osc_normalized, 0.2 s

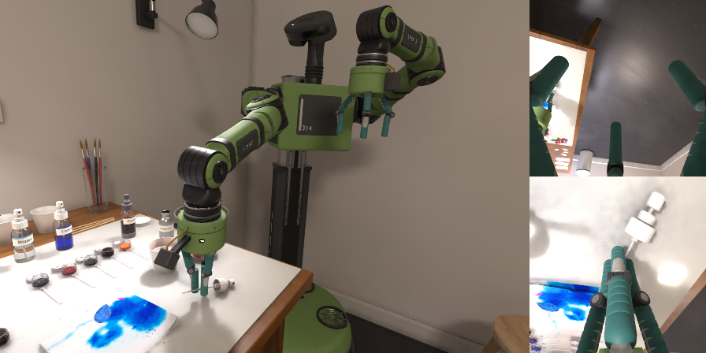R 570 -408 27, -7 -2 -100, 4 100 -2, 7. L 475 -49 304, 0 0 -100, 0 100 0, 102. Camera 1050 -419 353, -94 24 -23, 24 97 5

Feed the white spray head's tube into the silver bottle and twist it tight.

[0.020, 0.016, 0.124, 0.000, 0.000, 0.000, 1.00, -0.007, -0.090, -0.088, -0.183, 0.037, 0.042, -0.75]
